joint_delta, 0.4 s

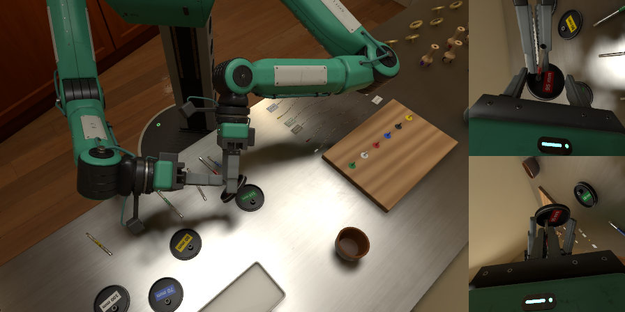R joints 49 -10 -29 69 -100 80 57, 623 211 141, -21 92 -34, -35 -40 -85, 5. L joints 51 50 -55 126 -154 84 -16, 613 237 118, 77 3 -64, -62 -21 -75, 66. Torso joints 641. Camera 927 276 696, -55 -5 -83, -9 100 0

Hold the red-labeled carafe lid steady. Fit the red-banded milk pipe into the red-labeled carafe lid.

R504489495475494484486495 L501499500505500498499490
